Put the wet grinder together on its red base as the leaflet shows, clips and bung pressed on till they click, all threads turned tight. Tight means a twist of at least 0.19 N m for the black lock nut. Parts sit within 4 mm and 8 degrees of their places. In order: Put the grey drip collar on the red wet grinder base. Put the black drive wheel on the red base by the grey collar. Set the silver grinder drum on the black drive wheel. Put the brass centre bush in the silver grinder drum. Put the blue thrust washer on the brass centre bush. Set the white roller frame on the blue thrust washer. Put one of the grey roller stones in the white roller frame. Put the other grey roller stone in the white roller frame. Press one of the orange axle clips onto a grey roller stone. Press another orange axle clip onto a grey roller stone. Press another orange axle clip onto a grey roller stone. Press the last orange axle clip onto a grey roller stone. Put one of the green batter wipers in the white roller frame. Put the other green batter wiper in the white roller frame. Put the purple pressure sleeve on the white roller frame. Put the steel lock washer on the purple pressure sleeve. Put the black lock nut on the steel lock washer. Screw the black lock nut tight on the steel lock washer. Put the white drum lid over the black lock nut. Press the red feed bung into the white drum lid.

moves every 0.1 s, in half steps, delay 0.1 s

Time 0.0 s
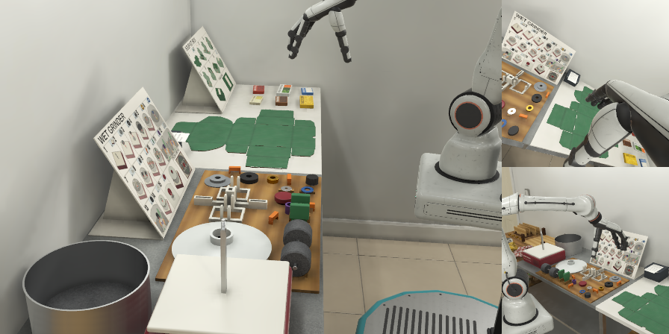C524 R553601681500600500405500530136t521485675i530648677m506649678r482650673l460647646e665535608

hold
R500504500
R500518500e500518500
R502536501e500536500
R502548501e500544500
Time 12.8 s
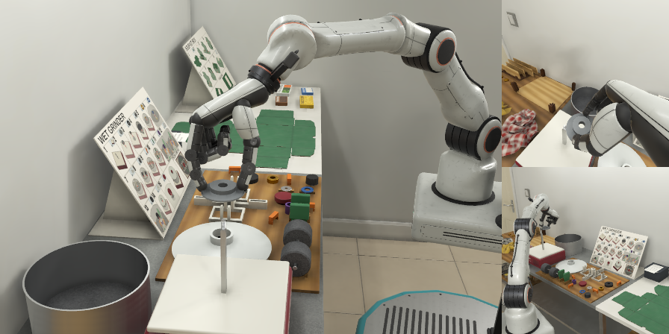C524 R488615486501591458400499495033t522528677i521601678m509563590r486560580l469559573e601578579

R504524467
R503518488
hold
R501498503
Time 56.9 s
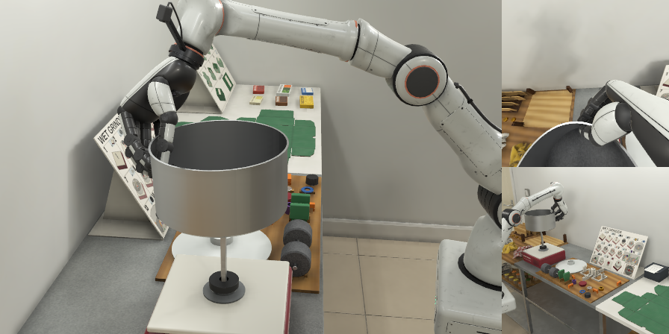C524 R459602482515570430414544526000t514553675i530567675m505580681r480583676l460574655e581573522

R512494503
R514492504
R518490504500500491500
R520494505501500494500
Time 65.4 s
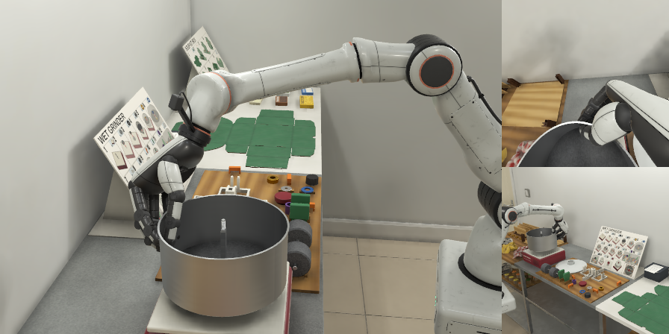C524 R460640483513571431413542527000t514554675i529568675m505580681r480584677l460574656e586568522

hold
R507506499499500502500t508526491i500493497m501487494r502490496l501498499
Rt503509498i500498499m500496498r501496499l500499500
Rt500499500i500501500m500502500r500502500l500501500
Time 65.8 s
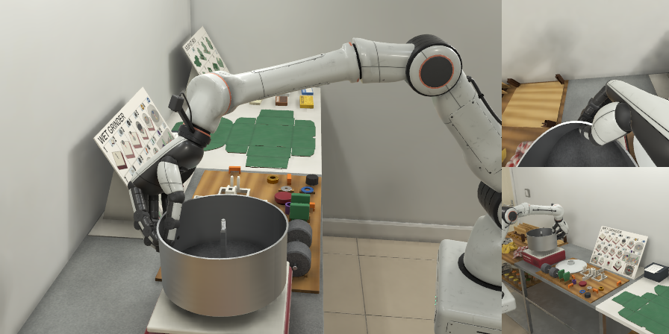C524 R460640483510572431411538527000t515554676i529568675m505579681r481582676l460574656e588566522

Rt500499500i500501500m500503500r500502500l500502500
Rt500499499i500502500m500503500r500503500l500503500
Rt500499499i500502500m500503500r500503500l500503500
Rt501495500i500509501m500506500r500505499l500502499
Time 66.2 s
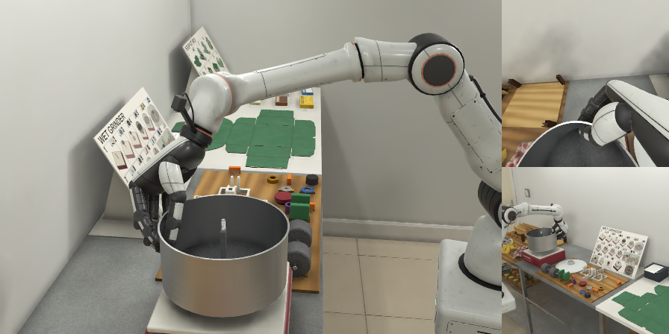C524 R460641482512571431413541527004t514552675i529571675m505583681r481586676l460577656e587568522

Rt504489501i500515501m501510498r501503496l498517500
Rt505489501i500518502m501509498r501509497l501521499
Rt505494501i501513502m501505498r501505498l501513499
Rt503499500m500501499r501502500l501504499
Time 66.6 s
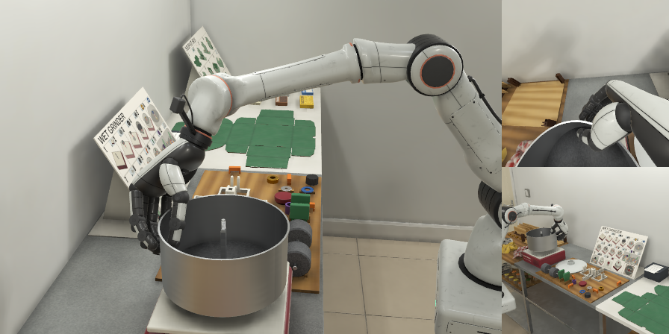C524 R461641482513571431413541527029t519541676i529588677m506593679r481594673l461595655e587568522

Rt502501500
Rm500499500
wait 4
R501498503
hold
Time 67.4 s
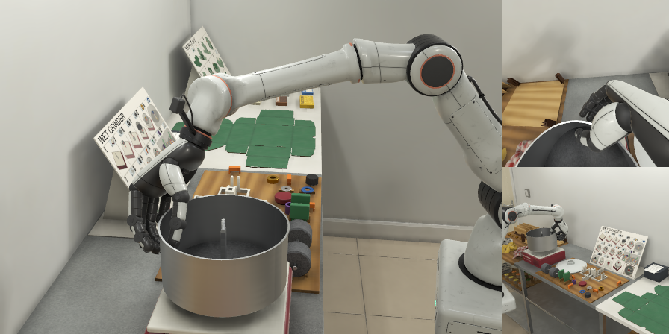C524 R461642482513571431413541527030t521541676i530592678m506592678r482593673l461596655e586568522

hold
hold
R502482501
R502466501
R504442502
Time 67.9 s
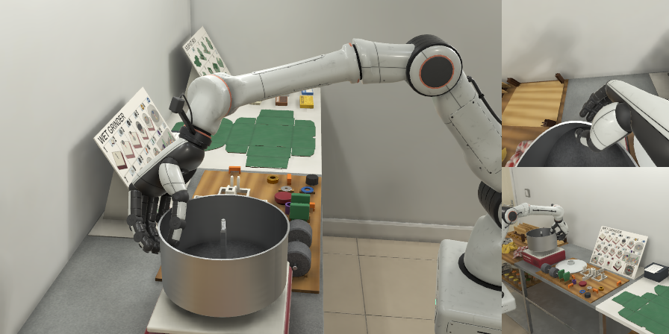C524 R460639483513571431413542527030t521541676i530592678m506592678r482593673l461596655e587568522

R504426502
R502416501
R502424501
R502442501
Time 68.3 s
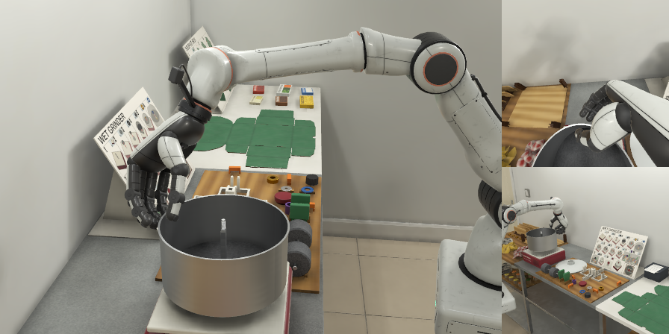C524 R460624483512571431413541527030t521541676i530592678m506592678r482593673l461596655e588567522

R502464501
R502484501
hold
R504498502
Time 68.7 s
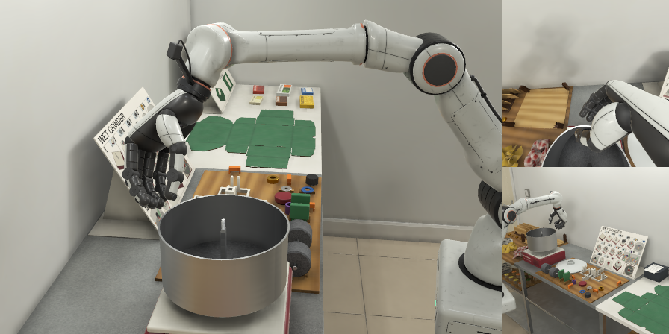C524 R460618483513571431413541527030t521541676i530592678m506592678r482593673l461596655e587567522

hold
Ri500501500
Rt500494502i499509502m500495497r500498499
Rt500477504i497527504m501478480r501483489l502492498
Rt500462502i494539501m502471455r502467465l507473484
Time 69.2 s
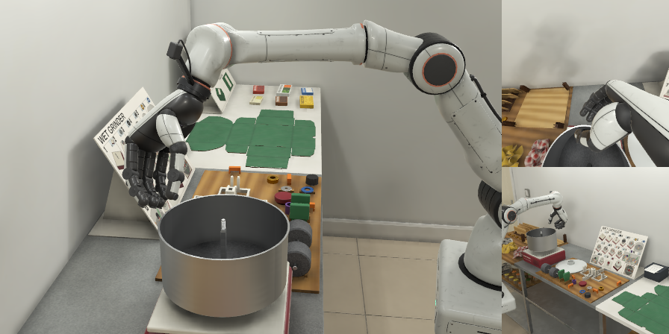C524 R460618483513571431413541527040t521532679i529604681m506582671r483587669l461594654e588567522

Rt501458498i493543496m503478439r503466437l510461459
Rt501466495i495529494m502492458r502485440l507471445
Rm501499481r501498467l502489454
Rt500492498i499504499m500501493r500503487l500500474
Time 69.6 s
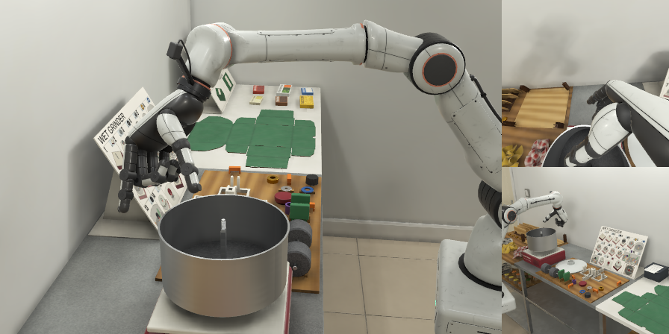C524 R461617483513571431413541527094t522486676i522643678m509560611r486556599l470554596e588567522

Rm500501494r500501495
Rm500501496r500500497l500501496
Rr500500498
hold
hold
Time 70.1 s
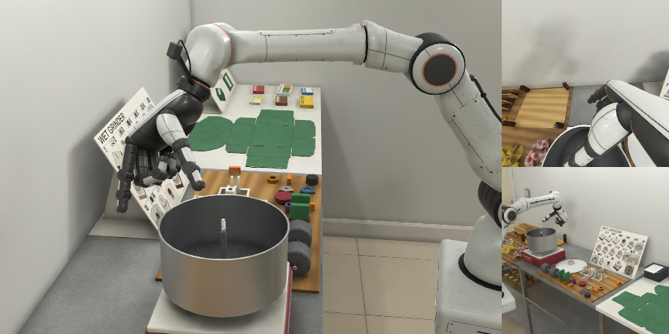C524 R460618483513571431413541527100t521484675i521648676m509562605r486557594l469556585e588567522

R507490514502502501500t500506502i500494502
R513486530503506499500t500511501i500487502
R524492557507510499500t500515501i500483501
R532508579510514498500t500511500i500488500
R538516590510518498500t500511500i500490500
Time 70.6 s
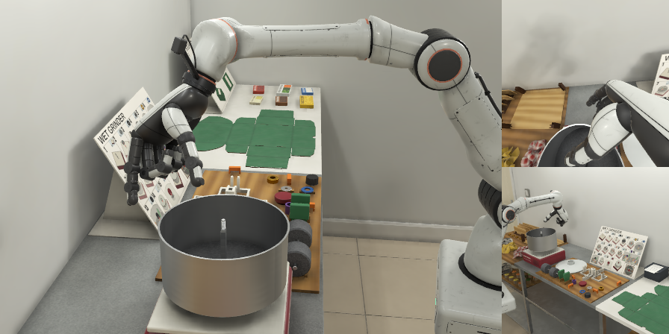C524 R464617491509574433415541533077t522498677i521632678m509562605r486557594l470556585e594563524

R540524595512518499500t500512500i500488500
R540526595513518500500t500512500i500488500
R539530597514518498500t500511500i500489500
R539530597512518497500t500510500i500488500
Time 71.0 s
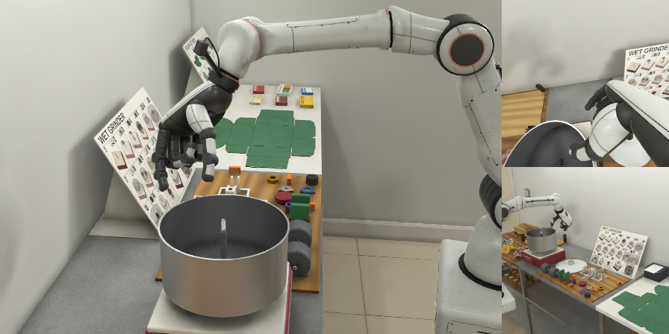C524 R472623512500579438421538548056t522512677i521618678m509562605r486557594l470556585e605557527

R538530595512518497500t500509500i500488500
R538532595514518498500t500509500i500488500
R538532595514518498500t500510500i500495500
R538532595512518497500t500510500i500496500
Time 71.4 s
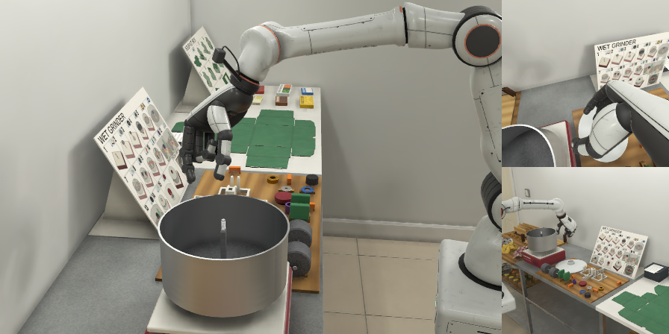C524 R479630534493583445429535562037t522524677i522603678m509561605r486557594l470556585e612554529

R539532593512518497500t500506499i501490499m500500499r500500499l501500499
R537532592514518498500t499500500i500498500m500501500r500501500l501500500
R537532592514518498500t500504499i500497499
R538532595514520498500t500501500i499504500m500500501r500500501
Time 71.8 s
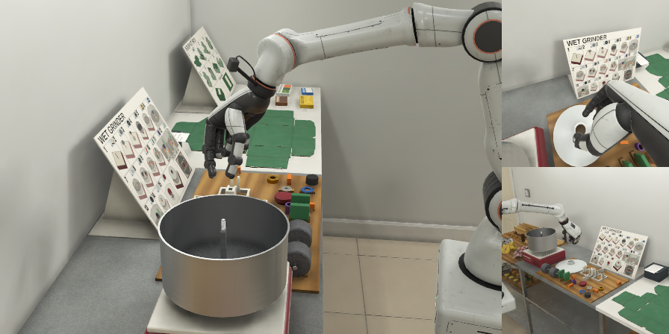C524 R487638554487588454439530574028t521531676i522598678m509562605r486557593l470556585e617553530

R536530594514520498500
R536532594512518497500
R536534594512518497500
R536534594514520498500
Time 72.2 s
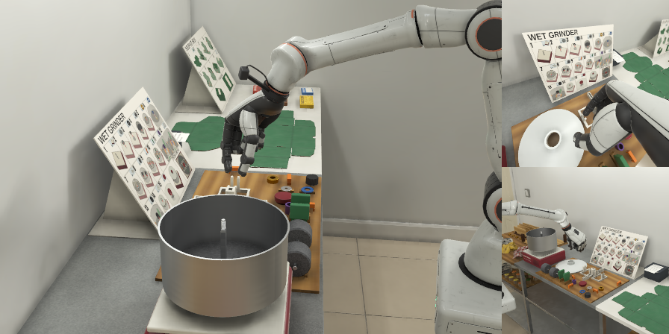C524 R495645575483591463451525584027t521533676i522600678m509562606r486557594l470556585e618553532

R536532594514520498500
R536532594513518500500
R536534594514518498500
R534534593514520498500
